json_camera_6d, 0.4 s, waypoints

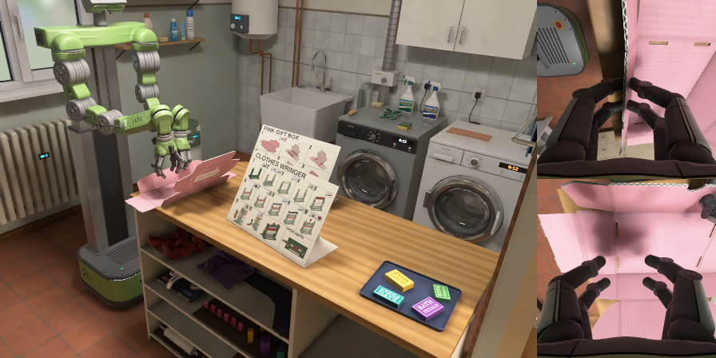R -437 -30 1848, -1 90 44, 66 -33 68, 54, tips 19 -36 146, 18 33 146, -18 33 146, -18 -34 146. L -418 -51 2028, -3 97 22, 75 17 -64, 0, tips 18 8 143, 18 -4 142, -18 -6 142, -18 6 142. Base. Camera 1739, 4 -90 -43
{"right": {"position": [-0.437, -0.030, 1.848], "rotation": [-0.751, -0.299, 0.588, 0.660, -0.327, 0.677], "gripper": 0.054, "thumb": [0.019, -0.036, 0.146], "index": [0.018, 0.033, 0.146], "middle": [-0.018, 0.033, 0.146], "ring": [-0.018, -0.034, 0.146]}, "left": {"position": [-0.418, -0.051, 2.028], "rotation": [0.665, -0.147, 0.732, 0.746, 0.172, -0.643], "gripper": 0.000, "thumb": [0.018, 0.008, 0.143], "index": [0.018, -0.004, 0.142], "middle": [-0.018, -0.006, 0.142], "ring": [-0.018, 0.006, 0.142]}, "base": [0.000, 0.000, 0.000]}

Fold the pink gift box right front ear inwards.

{"right": {"position": [-0.469, -0.033, 1.860], "rotation": [-0.778, -0.291, 0.557, 0.627, -0.315, 0.712], "gripper": 0.040, "thumb": [0.019, -0.028, 0.145], "index": [0.018, 0.026, 0.146], "middle": [-0.018, 0.026, 0.145], "ring": [-0.018, -0.026, 0.146]}, "left": {"position": [-0.419, -0.047, 2.030], "rotation": [0.664, -0.149, 0.733, 0.747, 0.180, -0.640], "gripper": 0.000, "thumb": [0.018, -0.014, 0.129], "index": [0.018, 0.027, 0.120], "middle": [-0.018, 0.026, 0.119], "ring": [-0.018, -0.026, 0.120]}, "base": [0.001, 0.000, 0.000]}
